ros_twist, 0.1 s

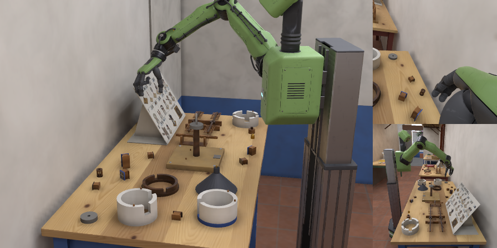R 527 -330 1095, -9 19 -98, 86 52 2, 75, tips 15 2 124, 24 92 126, 6 92 125, -10 40 66. Base. Camera 438 1605 1643, -3 -94 -34, -100 3 0

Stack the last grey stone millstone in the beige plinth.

twist: {linear: {x: 0.000, y: 0.003, z: -0.001}, angular: {x: 0.00, y: 0.00, z: 0.00}}
gripper: {position: 0.076}
thumb: {thumb_x: 0.000, thumb_y: 0.000, thumb_z: 0.000}
index: {index_x: 0.000, index_y: 0.000, index_z: 0.000}
middle: {middle_x: 0.000, middle_y: 0.000, middle_z: 0.000}
ring: {ring_x: 0.000, ring_y: 0.000, ring_z: 0.000}
cmd_vel: {linear: {x: 0.001, y: 0.000}, angular: {z: 0.55}}
